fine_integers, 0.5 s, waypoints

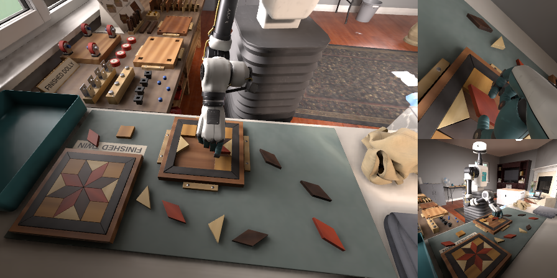R 448 -282 47, 1 1 -100, 99 -14 1, 18, tips 17 24 107, 17 69 108, 6 45 63, -10 43 56, -22 42 51. Base. Camera 811 -340 538, -63 6 -77, 8 100 1
44820,-28201,4720,-23681,-20617,-210,1796,1746,2369,10682,1700,6879,10770,640,4450,6276,-1013,4312,5571,-2216,4225,5079,0,0,0

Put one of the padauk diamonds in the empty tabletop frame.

44674,-27794,4089,-24015,-20234,-13,280,1738,3103,10413,1816,6171,10526,640,4452,6267,-1043,4252,5595,-2179,4225,5070,2,-3,1
